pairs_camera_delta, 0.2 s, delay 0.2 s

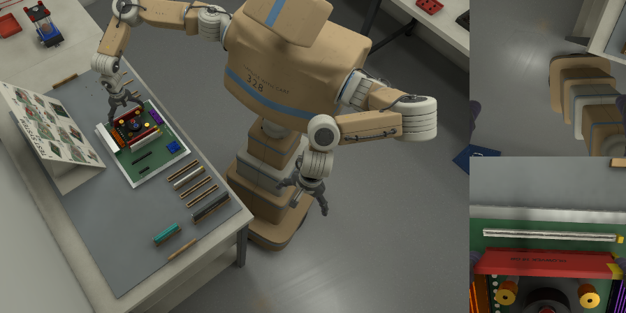R -444 -172 1592, 0 47 88, 80 -53 28, 126, tips 0 -71 146, 0 72 145. L 190 121 1098, 1 47 88, -84 -48 26, 126, tips 0 75 146, 0 -74 147. Base. Camera 1388, 0 -47 -88

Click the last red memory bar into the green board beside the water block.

R: position x=+2 y=+3 z=+12 rotation rx=+0.1 ry=+0.2 rz=+0.0 grip=-15 thumb thumb_x=+0 thumb_y=+51 thumb_z=+3 index index_x=+0 index_y=-82 index_z=-14 | L: position x=+0 y=+0 z=+0 | base forward=+0 left=+0 turn_left=+0.0
